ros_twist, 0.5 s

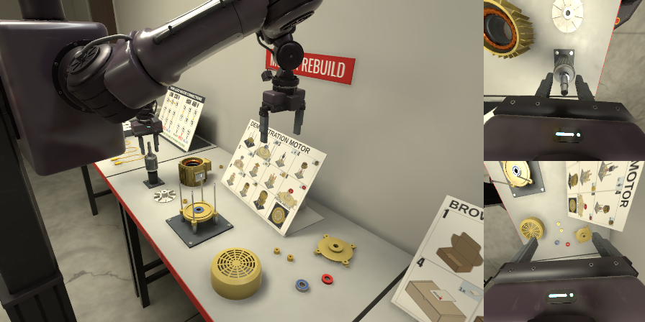R 504 -248 356, 0 0 -100, 98 -18 0, 110. L 388 318 157, 0 0 -100, -98 18 1, 44. Base. Camera -110 -711 635, 64 64 -43, 71 -70 2

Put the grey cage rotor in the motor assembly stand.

right_twist: {linear: {x: 0.000, y: 0.000, z: 0.000}, angular: {x: 0.00, y: 0.00, z: 0.00}}
right_gripper: {position: 0.110}
left_twist: {linear: {x: 0.000, y: 0.001, z: -0.002}, angular: {x: 0.00, y: 0.01, z: 0.00}}
left_gripper: {position: 0.000}
cmd_vel: {linear: {x: 0.000, y: 0.000}, angular: {z: 0.000}}
